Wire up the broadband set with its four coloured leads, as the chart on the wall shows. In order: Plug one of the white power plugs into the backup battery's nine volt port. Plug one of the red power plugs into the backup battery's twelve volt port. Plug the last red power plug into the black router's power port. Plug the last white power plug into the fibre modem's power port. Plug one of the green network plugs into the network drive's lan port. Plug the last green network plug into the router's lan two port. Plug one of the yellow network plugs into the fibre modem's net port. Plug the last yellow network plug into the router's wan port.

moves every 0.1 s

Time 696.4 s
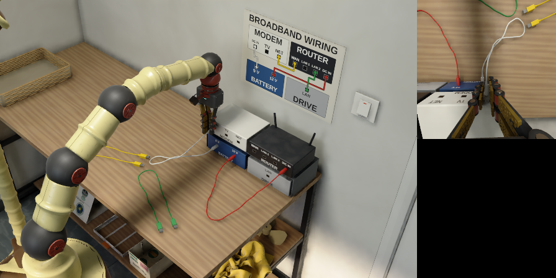C538 R500788623499600500425500567011e433703543

R506499505
R506499506
R506498506
R500498499501500499500
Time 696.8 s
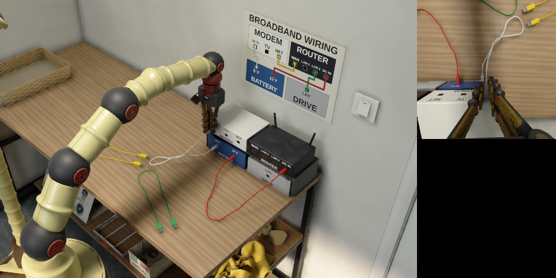C538 R501788625498600498425500566011e435706545

R499498498
hold
hold
hold
hold
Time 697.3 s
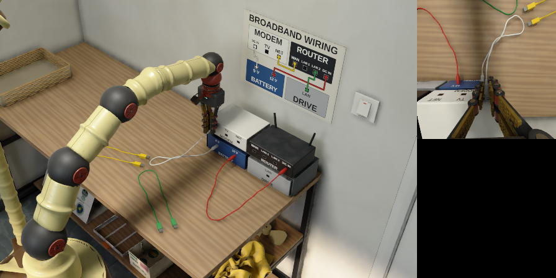C538 R501788625499600500425500566011e434704544

R499498498501500499500
hold
hold
R499497498500500500514
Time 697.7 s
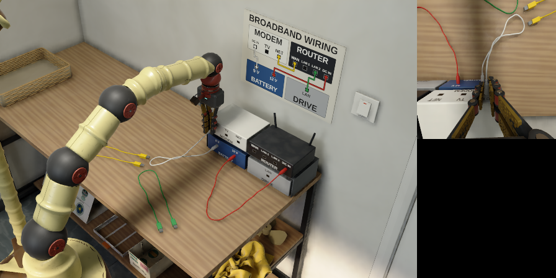C538 R501788624500600500425500566011e433703543

hold
hold
hold
hold
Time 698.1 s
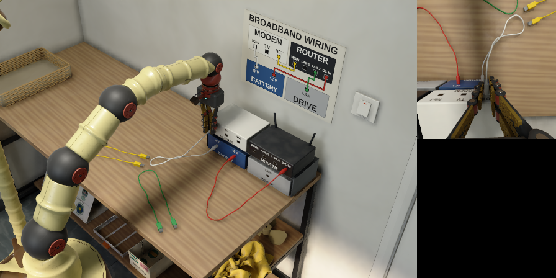C538 R501788624500600500425500566016e433703543

R499498498
hold
hold
R499497498
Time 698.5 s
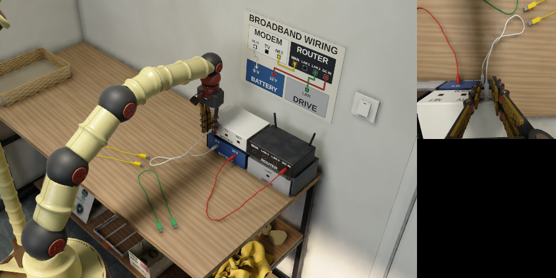C538 R501788624500600500425500566025e433703543

R496491496
R493484492501501499500
R489477485506505495500
R485474478512509490500
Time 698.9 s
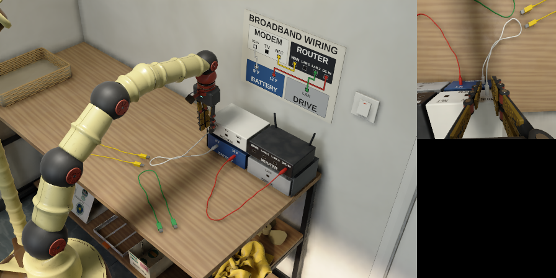C538 R498782621505600506429499570025e429697538

R483476472517512487500
R483483468518513486507
R484493466519515487500
R486499464520518487500
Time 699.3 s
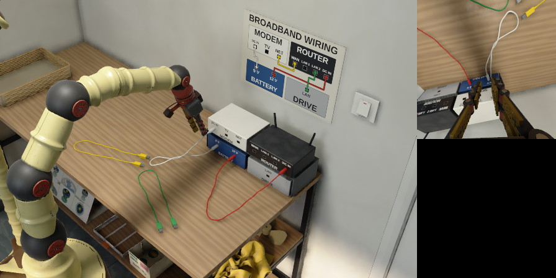C538 R492776609525593526441493581025e408681514

R487501463519519488516
R487501466516518490500
R488501469514517492512
R490501472512516494500
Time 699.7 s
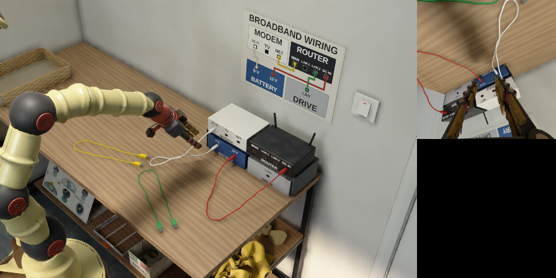C538 R487777594549578539464477591046e392678495

R490500472511517495500
R490500472511517496500
R489500472511518496500
R489499470511521497500
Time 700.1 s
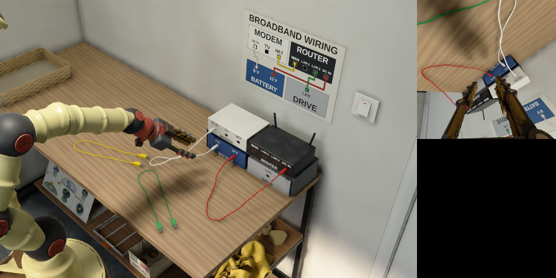C538 R482778582563569537486464592046e381684482

R489499468511524498500
R487499463510527499500
R486500459509530500500
R485500457507532502500
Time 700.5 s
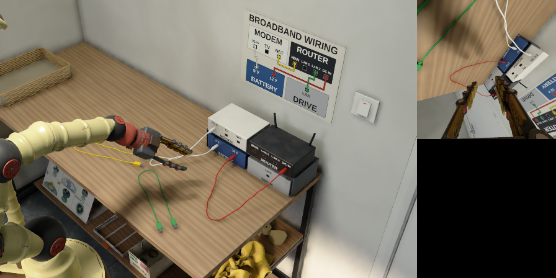C538 R477778567575564518521451585046e374695471

R485500457505534504500
R486503457501534506500
R486507457497533509500
R488515461492531513500
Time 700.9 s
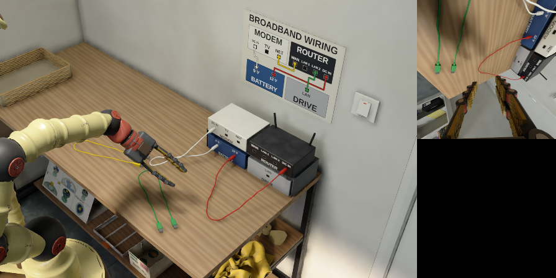C538 R471780549570570484561455565046e376695472

R491523467489530516500
R494532475486527518500
R497536482484523520500
R498535488485518519500
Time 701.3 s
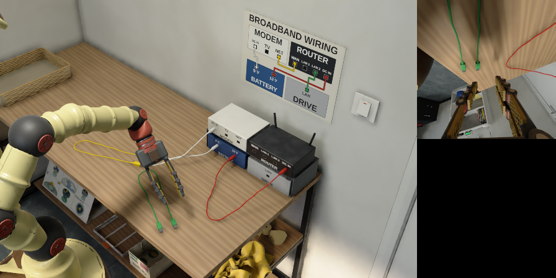C538 R470794540538577448589485544046e388694493

R499532491488513515500
R498524493492508509500
R498516494496504504500
R498508496
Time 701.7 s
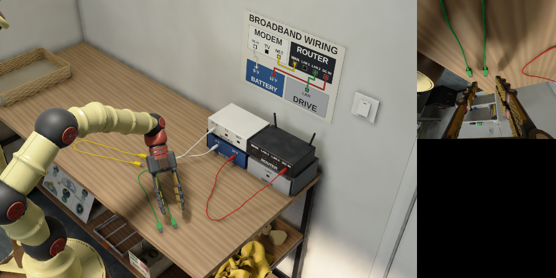C538 R469804538523574437594500535046e399698507

hold
R500500499
R500500499
hold
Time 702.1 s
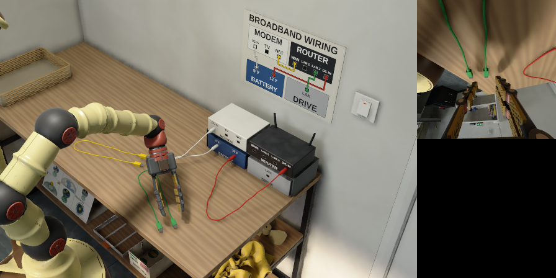C538 R469805537524574437594500535046e400698507

hold
hold
R500503499500500501478
R500508499
R500513499500501500500
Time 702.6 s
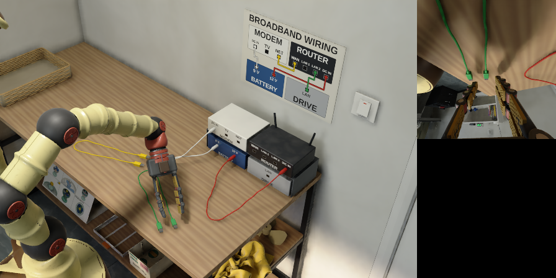C538 R469807537523574437594501535043e400699508

R500515499
R500514499
R500511499501500500467
R499506499
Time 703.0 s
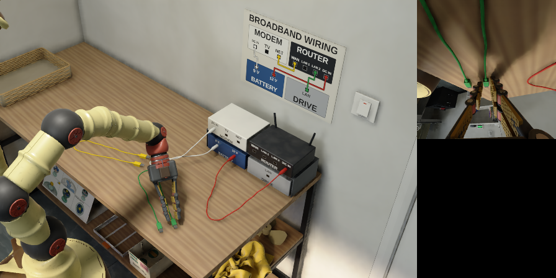C538 R469813537522574437594500534019e402701511

R499502498
hold
hold
R500494499500499501500
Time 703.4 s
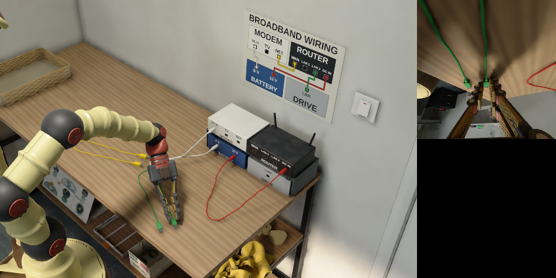C538 R469813537523575437594500534014e402701511

R503484500500498501500
R506469501500493500500
R509458502500486500500
R514453504500479500500
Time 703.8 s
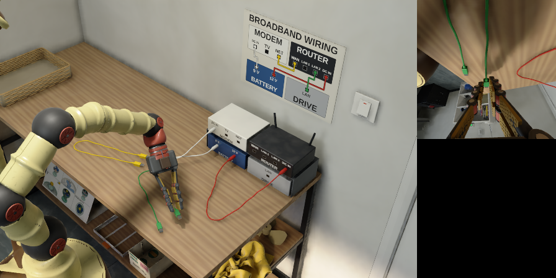C538 R473800539531575442588501548014e398697506

R521453508499475499500
R530461511499472499500
R537471514499470500500
R542482515500468500500
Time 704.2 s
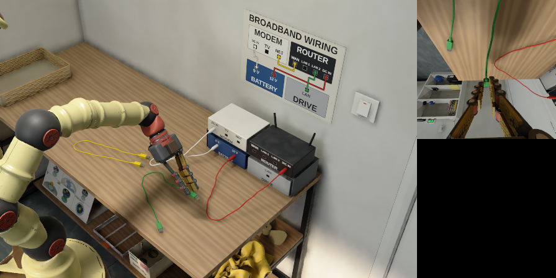C538 R486786544552575459561501579014e392692497

R544488516500467499500
R543493515500466499500
R543494515500466499500
R544495515501466500500
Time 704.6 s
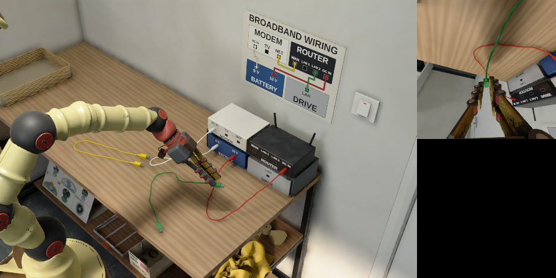C538 R505783552565575487517502598014e391690492

R543496515501466500500
R541498514501469500500
R537499513501472499500
R532502512501477499500
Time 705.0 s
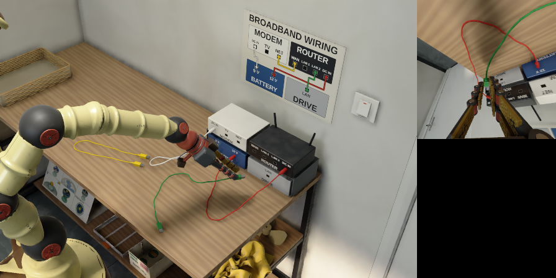C538 R521783558564575516475501597014e396686493

R524505510500482499500
R519507508500486500500
R517508507501487500500
R517508507501487500500e525501507
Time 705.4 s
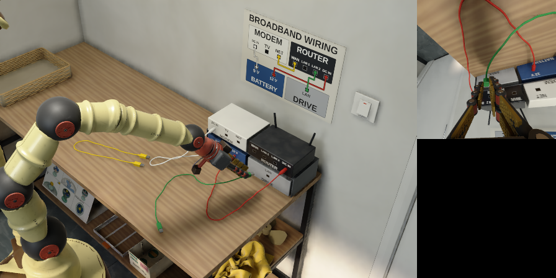C538 R529786562560575528457501590014e407682497

R516512508501487500500
R515515509500487500500
R515518510500486499500
R514521511501485499500
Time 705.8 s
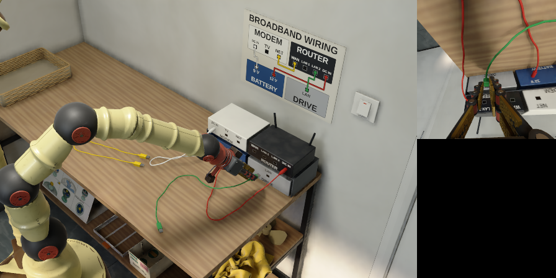C538 R536793565554575538441501581014e416688499

R514524511501485499500
R513526511501487500500
R510522509501491500500
R505514506500495499500
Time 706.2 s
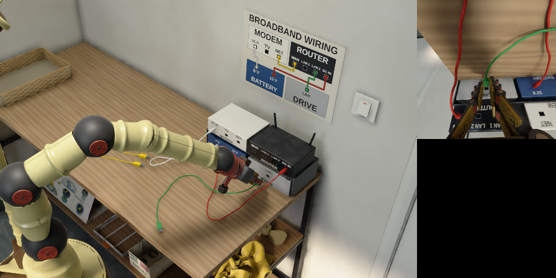C538 R542804571546575548427500569014e425699501

R501505502500498499500
R500502500
hold
hold
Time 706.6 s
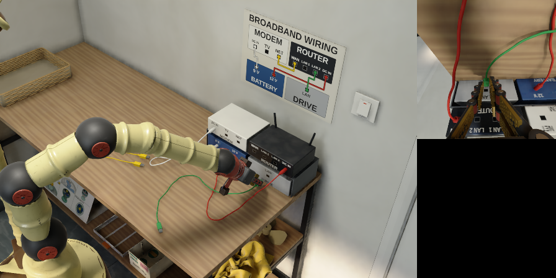C538 R543806571546575548427501568014e426701501

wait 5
R500498500
R502497501
R503497501501499500500
R504496501
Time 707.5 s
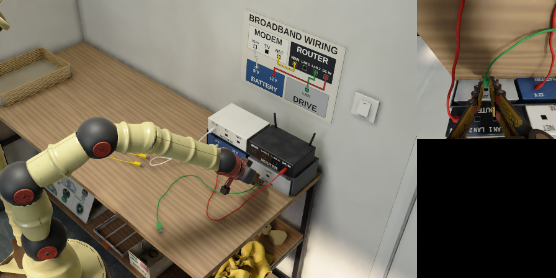C538 R543806572546575548427501568014e427702502

R503496501
R503496502
R503498503
R503498502501500500500
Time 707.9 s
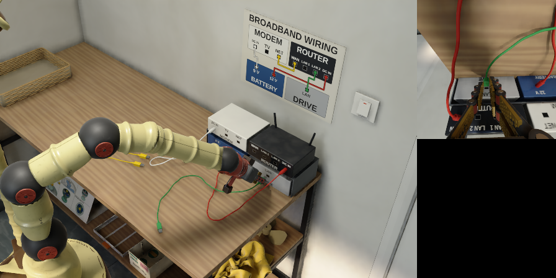C538 R545805573545574549426500568014e428702502

R503498502
R503497502
R503498503
R503499504
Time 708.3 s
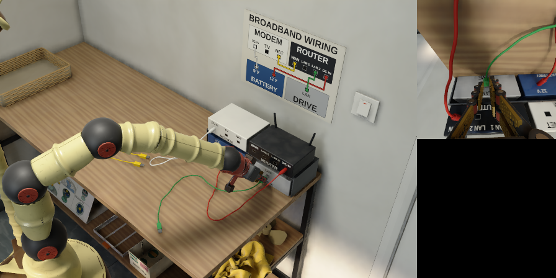C538 R547805574545574550426500567014e430703503

R503499504
R503498503
R504498504
R505498505
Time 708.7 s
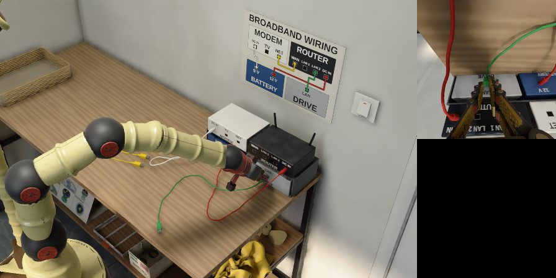C538 R548805576545574550426500567014e431703504

R505498505
R506498506
R506498506
R506498506
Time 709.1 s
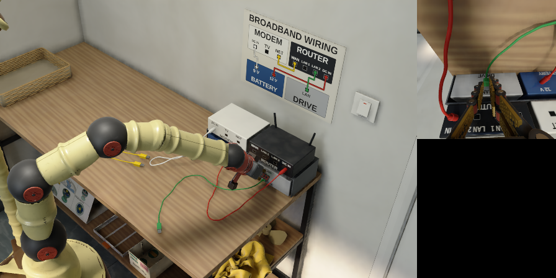C538 R549805577544575549426499567014e433703505

R499498500501500499500
hold
R499498499
hold
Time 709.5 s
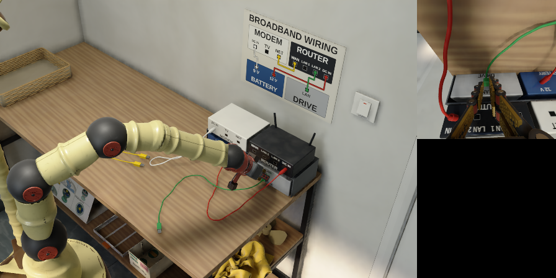C538 R549805577545574550426499567014e432703505

hold
hold
R498498499500500499500
hold
R498498498
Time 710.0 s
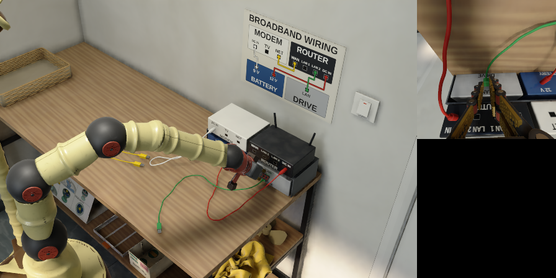C538 R549805577546574549426500568014e431703505

hold
R498498498501499500500
hold
hold
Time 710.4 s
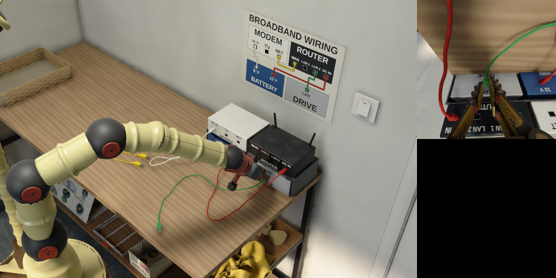C538 R549805577545574550426500567014e431704504

R499498499500500500500
hold
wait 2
R499498499500500500515
R499498499500500500513
